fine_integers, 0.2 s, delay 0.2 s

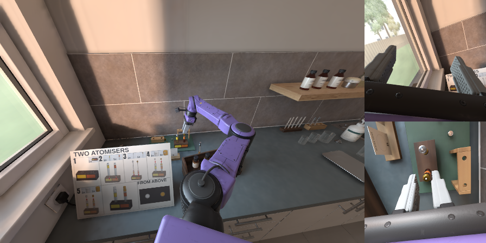R 231 -729 150, 25 13 -96, 40 -91 -2, 24. L 344 143 593, 53 -82 23, -66 -56 -50, 94. Base. Head -75 33. Camera 73 -86 648, 22 -81 -54, -96 -26 0
23139,-72854,15032,-29687,-6206,-4222,2447,34403,14313,59261,12619,-12279,21565,9400,0,0,0,-13041,5718

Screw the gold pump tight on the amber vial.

23301,-72735,14541,-24864,-19294,-1114,2447,34402,14326,59284,12639,-12266,21544,9400,-5,1,-3,-13037,5719
